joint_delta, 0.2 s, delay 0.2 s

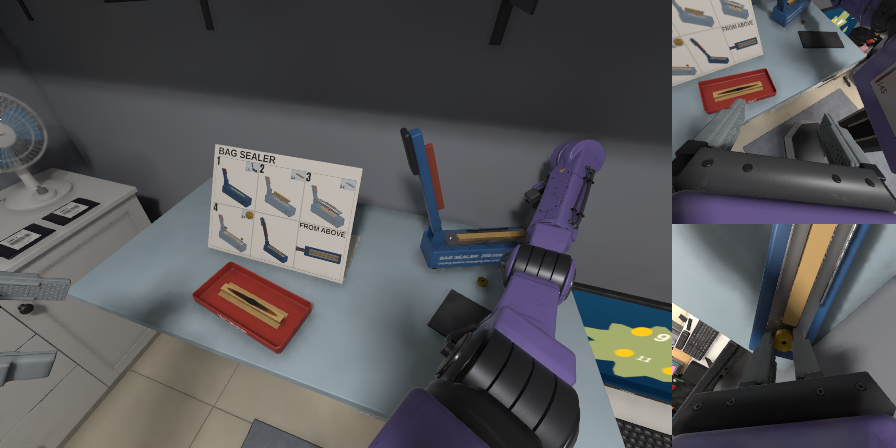R joints 8 69 -108 40 -44 140 149, 139 -849 937, -1 0 -100, 97 -22 -1, 24. L joints 116 48 82 98 129 83 -81, 449 47 1167, -22 -75 -62, -97 26 3, 94. Torso joints 722. Base. Camera 110 -60 1451, 54 -53 -65, -71 -71 0

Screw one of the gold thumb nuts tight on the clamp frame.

R502500500499499499505510 B500500500
